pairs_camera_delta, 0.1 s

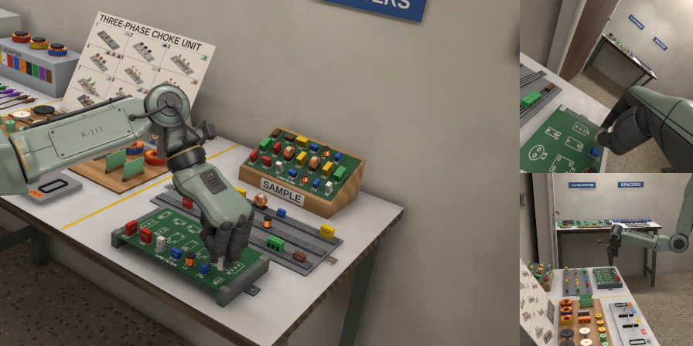R -62 141 944, -8 90 42, 78 32 -54, 0, tips 19 43 148, 22 66 150, 8 54 75, -13 52 68. Base. Camera 628, 12 -89 -45

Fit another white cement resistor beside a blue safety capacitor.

position x=-4 y=+10 z=-2 rotation rx=-0.7 ry=+2.5 rz=+1.6 thumb thumb_x=+3 thumb_y=+17 thumb_z=-6 index index_x=+4 index_y=-18 index_z=-7 middle middle_x=+0 middle_y=+0 middle_z=+0 ring ring_x=+0 ring_y=+0 ring_z=+0 | base forward=+0 left=+0 turn_left=+0.0
